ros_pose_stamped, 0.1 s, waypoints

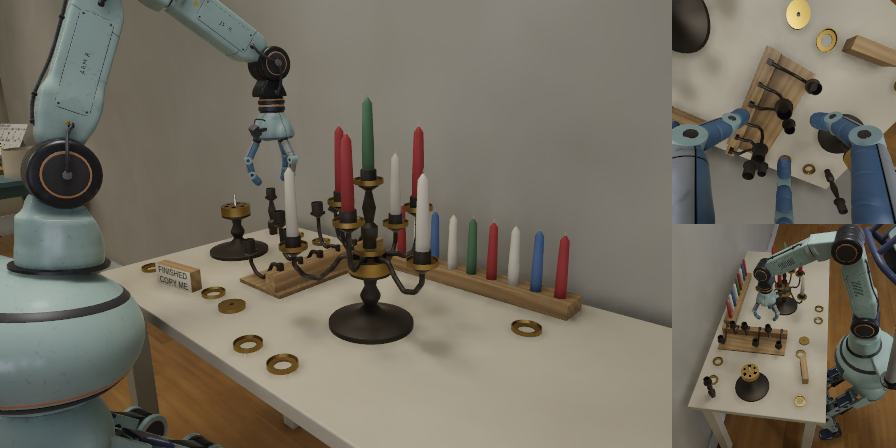R 371 -161 965, -1 -1 -100, 29 96 -1, 74, tips 0 -52 146, 36 21 147, -36 21 147. Base. Camera -556 -895 1172, 82 51 -26, 52 -85 -3
pose: {position: {x: 0.3706, y: -0.1609, z: 0.9648}, orientation: {x: -0.146, y: -0.989, z: 0.005, w: 0.003}}
gripper: {position: 0.0738}
thumb: {thumb_x: 0.0000, thumb_y: -0.0515, thumb_z: 0.1465}
index: {index_x: 0.0360, index_y: 0.0208, index_z: 0.1466}
middle: {middle_x: -0.0360, middle_y: 0.0208, middle_z: 0.1466}
base: {forward: 0.0000, left: 0.0000, turn_left: 0.000}

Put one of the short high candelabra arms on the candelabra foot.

pose: {position: {x: 0.3734, y: -0.1567, z: 0.9318}, orientation: {x: -0.166, y: -0.986, z: 0.002, w: 0.001}}
gripper: {position: 0.0556}
thumb: {thumb_x: 0.0000, thumb_y: -0.0405, thumb_z: 0.1465}
index: {index_x: 0.0289, index_y: 0.0165, index_z: 0.1466}
middle: {middle_x: -0.0289, middle_y: 0.0165, middle_z: 0.1466}
base: {forward: 0.0003, left: 0.0002, turn_left: 0.001}
